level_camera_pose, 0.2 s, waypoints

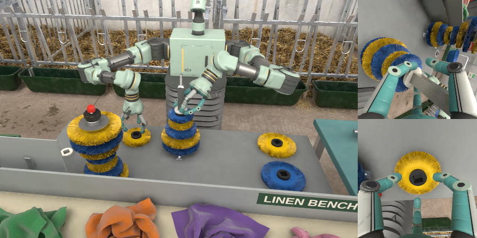R -199 738 1010, 0 100 0, -75 0 66, 74, tips 0 -45 147, 39 23 147, -39 23 147. L 22 587 914, -60 70 -39, -29 -64 -71, 50, tips 0 28 146, 6 -4 147, -54 -32 149. Base. Camera 807, 0 57 82, 100 0 0
R450684502500600500425500566074t500500500i500500500m500500500 L505647478440570461471436429050t500500500i500500500m500500500 B500500500

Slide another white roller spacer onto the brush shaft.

Rt500500501 L505647478441570461471436429052i501500500m496498500
